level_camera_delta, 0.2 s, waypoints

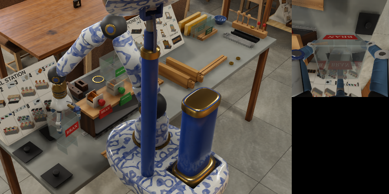R -347 1139 1270, 0 100 1, -92 0 -40, 109, tips 0 -64 147, 54 32 146, -53 30 147. Base. Camera 1342, 1 62 79, 100 -1 0

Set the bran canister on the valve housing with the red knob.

R504445509500500500485t500525499i466476494m534484495 B500500500
